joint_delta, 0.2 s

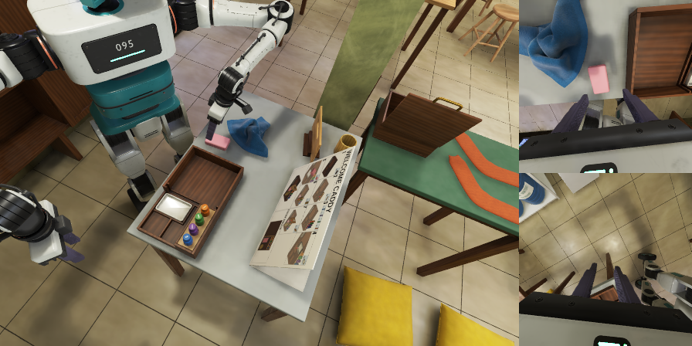R joints 104 57 -107 88 -82 86 -53, 499 -361 173, -1 0 -100, -99 14 1, 42. L joints 95 57 -106 128 98 -76 101, 299 183 112, -19 -14 -97, 55 -84 1, 82. Torso joints 387. Base. Camera 897 -152 935, -36 37 -86, 59 80 10

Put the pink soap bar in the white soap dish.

R500500500500499500500500 L465525479498465520475500
